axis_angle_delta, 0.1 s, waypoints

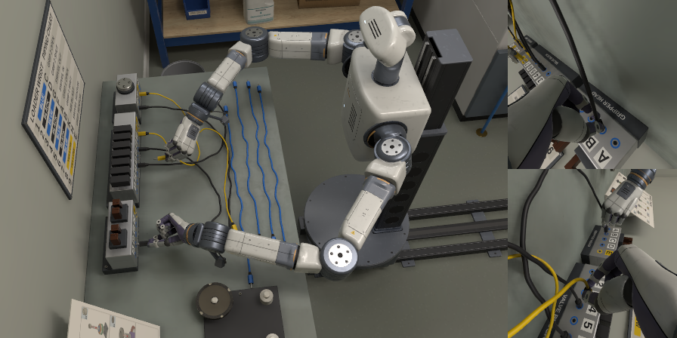R 711 61 94, 78 1 -63, -1 100 0, 0, tips 14 37 124, 16 57 126, 6 44 66, -10 42 59, -21 40 54. L 766 332 59, 95 12 -28, 0 91 40, 0, tips 13 -36 126, 17 -54 126, 7 -45 63, -10 -43 56, -22 -42 51. Base. Camera 533 987 1322, -5 -57 -82, -99 11 -2

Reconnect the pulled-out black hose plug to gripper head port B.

right position: 0.0 0.0 0.0; rotation: 0.77 -0.47 -0.43 0.2; thumb: 0.2 0.7 -0.2; index: 0.0 -0.6 -0.2; middle: 0.0 0.0 0.0; ring: 0.0 0.0 -0.1; little: 0.0 0.0 -0.1
left position: 0.0 -0.1 0.1; rotation: -0.82 0.49 -0.30 0.4; thumb: 0.3 -1.8 -0.6; index: 0.2 1.6 -0.6; middle: 0.0 0.0 0.1; ring: 0.0 0.0 0.0; little: 0.1 0.1 0.1
base: 0.0 0.0 0.0
